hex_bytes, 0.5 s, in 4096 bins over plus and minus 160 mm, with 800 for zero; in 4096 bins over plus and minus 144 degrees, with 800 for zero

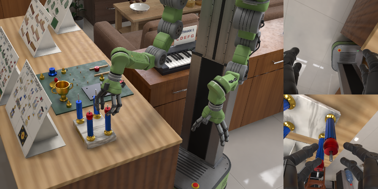R -125 1011 1295, -24 91 -33, 80 0 -60, 51, tips 18 -32 147, 18 34 147, -18 29 147, -18 -29 147. L 346 1048 1195, 0 100 0, -78 0 63, 126, tips 18 74 147, 18 -74 147, -18 -74 147, -18 74 147. Base. Camera 1956, 2 58 82, 100 -4 0

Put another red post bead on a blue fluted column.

7857EA6F2801803807A2780081D8008007D2801800800800800800800800800800800800800000800800800800800800800800800800800800800800800
